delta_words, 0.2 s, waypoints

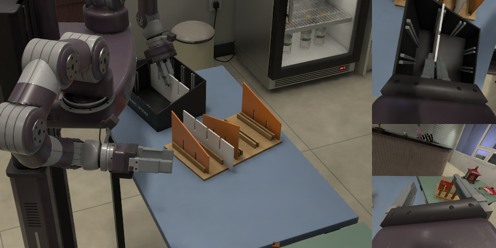R -45 891 1117, 100 7 -4, 0 -41 -91, 94. L -59 1093 1808, 33 81 -49, -83 0 -56, 8. Base. Camera 1187, 0 58 82, 100 0 0

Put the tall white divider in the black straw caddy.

R right 0 L down 6 away 1 tipaway 0 close 8 B500500500
